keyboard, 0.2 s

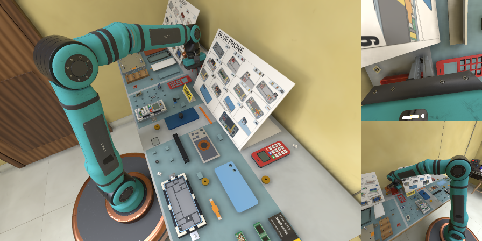R -1 628 777, 10 97 -23, -91 0 -40, 8. Camera 646, -12 77 62, 99 15 0

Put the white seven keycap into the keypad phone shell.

> a2 r23 s1 x2
